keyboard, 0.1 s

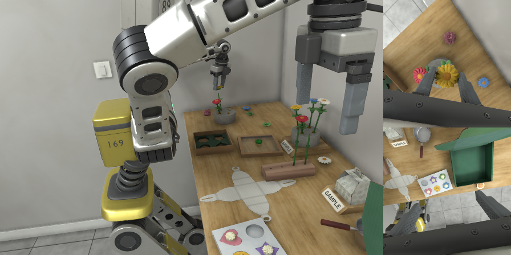R 188 175 397, 0 100 0, 15 0 -99, 110. L 105 441 1403, -14 99 8, 72 5 70, 44. Base. Camera 1418, -4 43 90, 100 9 0

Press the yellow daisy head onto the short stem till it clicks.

L> a1 f5 w1 x2
